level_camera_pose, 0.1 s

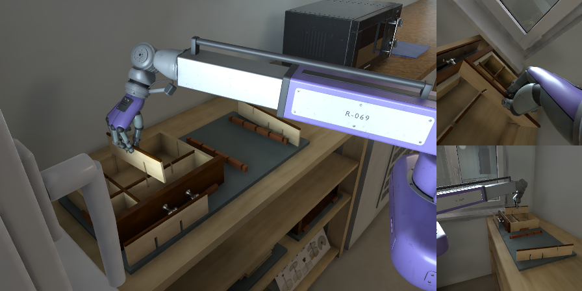R -241 476 774, 0 100 10, -63 8 -77, 1, tips 16 40 122, 21 56 121, 4 56 122, -9 32 78, -19 33 70. Base. Camera 646, -2 53 85, 100 3 0
R440619443500600510437508423001t500500500i500500500m500500500r500500500l500500500 B500500500

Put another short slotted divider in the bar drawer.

R440620443498599510435507424000t501517493i499493498m500493497l501499501
